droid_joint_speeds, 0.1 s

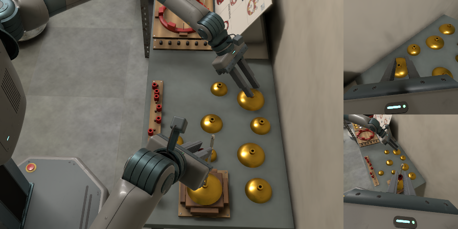R joints 107 53 -85 112 -78 58 6, 634 -144 335, 39 59 -71, 83 -56 -1, 16. L joints 84 46 -95 85 -102 36 12, 822 239 71, 59 -38 -71, -54 -84 0, 33. Torso joints 597. Base. Camera 581 -588 1134, -2 56 -83, 100 3 0

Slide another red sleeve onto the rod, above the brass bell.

[0.00, -0.01, 0.01, -0.01, 0.00, 0.01, 0.01, 0.92, 0.00, 0.00, 0.00, 0.01, -0.05, 0.03, 0.08, 0.74, 0.000, 0.000, 0.000, 0.00]
